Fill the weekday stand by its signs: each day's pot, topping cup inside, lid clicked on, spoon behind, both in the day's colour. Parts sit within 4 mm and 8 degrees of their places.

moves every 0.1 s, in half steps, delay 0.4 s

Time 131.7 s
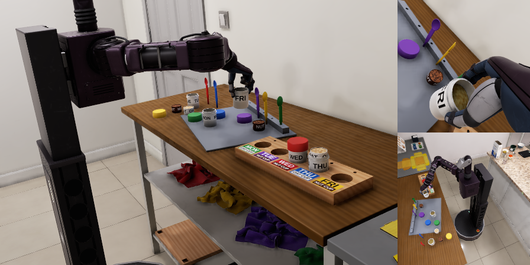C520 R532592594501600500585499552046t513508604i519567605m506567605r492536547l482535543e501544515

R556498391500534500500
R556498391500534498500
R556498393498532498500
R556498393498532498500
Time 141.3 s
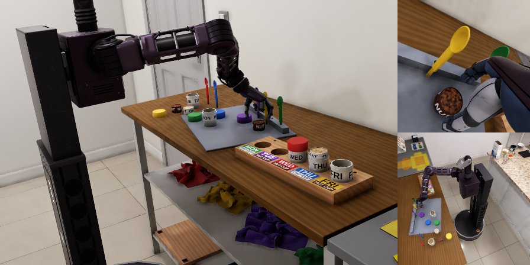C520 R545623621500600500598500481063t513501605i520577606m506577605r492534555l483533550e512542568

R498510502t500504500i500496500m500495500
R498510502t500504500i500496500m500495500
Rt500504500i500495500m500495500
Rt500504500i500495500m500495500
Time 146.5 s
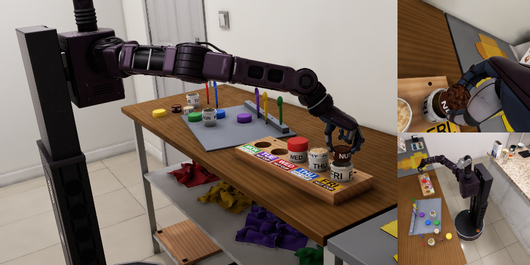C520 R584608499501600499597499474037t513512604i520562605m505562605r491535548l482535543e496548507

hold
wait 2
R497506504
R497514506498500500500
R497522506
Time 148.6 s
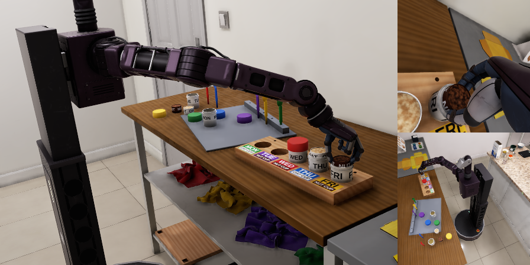C520 R584616500501600498597499474037t513512604i519562605m506562605r491536547l482535543e497551509

R493474505t500483500i500519500m500520500r500497503l500499503
R482466524500498500500t500488500m500516500r500498505
R467464546500496500500i501508500m500508500r500499503l501499504
R447470571500490500500i501502500r500500502l501499503
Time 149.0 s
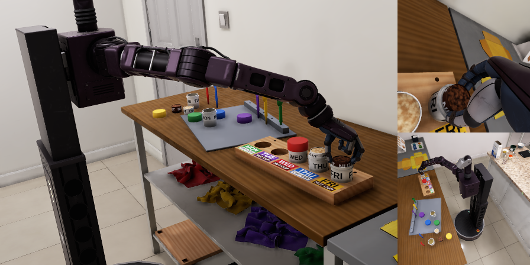C520 R584615500501600498597499474044t512508604i519566605m506565605r491536547l482535543e497550509

R435478588500484500500t500501500r500500502l501499503
R429486599500480500500
R427490603502478500500r500500502
R429494603502476502500r500500502l500500501
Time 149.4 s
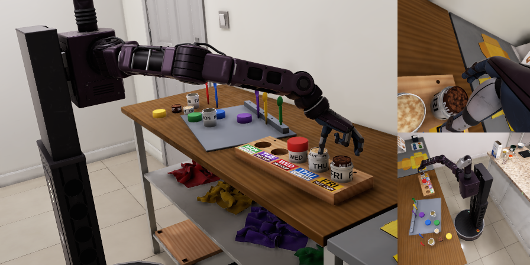C520 R580609505501600498597499476076t512495604i520583605m506583605r492534551l482533547e491547502

R427496605502474502500
R427498603500470502500
R427498605500468502500r500500501
R427500603502468502500
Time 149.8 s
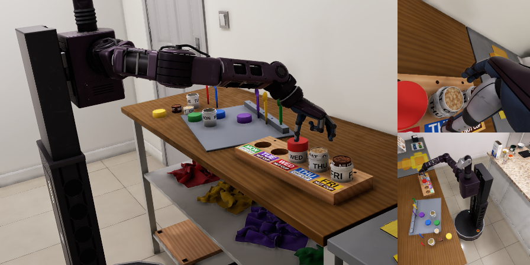C520 R567607524502600498599498489075t512496605i520583605m506583605r492533554l482533549e483548496

R429502603502468502500
R429502603502466502500
R429502603500466502500
R427500603500464502500
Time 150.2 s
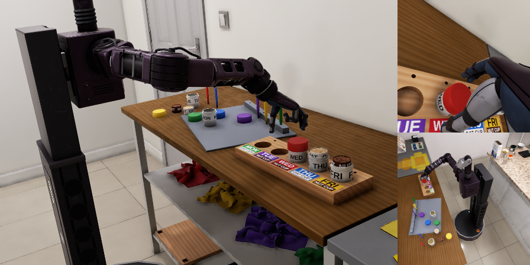C520 R553606544502600498600498509075t512496605i520583605m506583605r492533555l482533550e482549495

R429500601500464502500
R429500601502464502500
R429500601502462500500
R429500601502462500500
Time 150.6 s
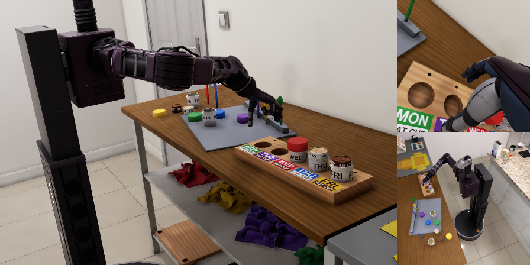C520 R539606563502600498595499531075t512496605i520583605m506583605r492533555l482533550e486548498

R429500601500462500500e553462568
R429500601500462502500e557458581
R429498601500462500500e554466588
R427500601500462502500e548488590
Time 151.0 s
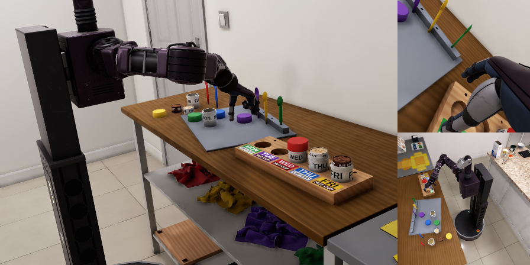C520 R525606583502600499584499554075t512496605i520583605m506583605r492533555l482533550e495547507

R427500601502462502500e543490597
R429500599502464502500
R429500601502464500500
R429498601500464500500
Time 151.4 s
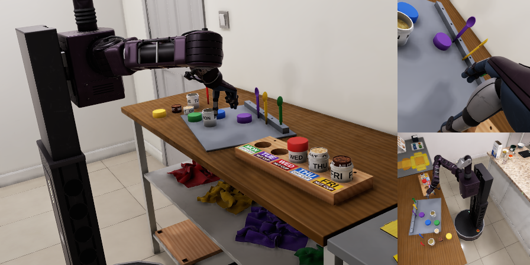C520 R511606603502600499567499574075t512496605i520583605m506583605r492533555l482533550e506541525

R427500601500464500500
R427498601500464500500e506492616
R427500601500464500500e498492615
R429498599502466500500e488494609
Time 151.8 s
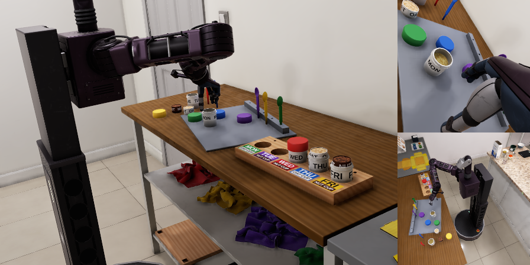C520 R497606622501600500547499588075t512496605i520583605m506583605r492533555l482533550e512540546

R429500599502470502500
R429500599502470502500
R427502599500472500500
R427504601500472500500
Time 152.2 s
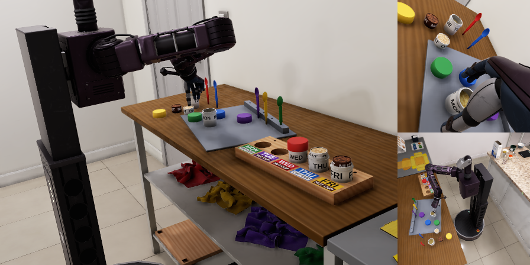C520 R483606642501600499524500597075t512496605i520583605m506583605r492533555l482533550e512539569

R427508601500474500500
R429512599502476500500e449524592
R432518597502478500500e448558583
R432530595502480500500
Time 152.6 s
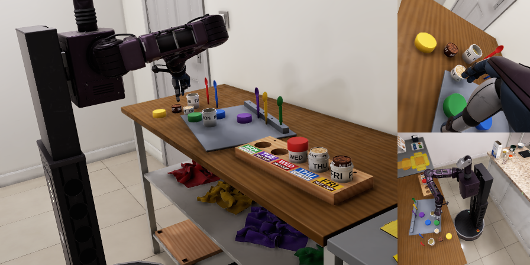C520 R469607662500600499504501600075t512496605i520583605m506583605r492533555l482533550e505539591

R437540590502484500500e440600564
R447552575502490498500e441616546
R462562555e445612531
R480560529e460582512
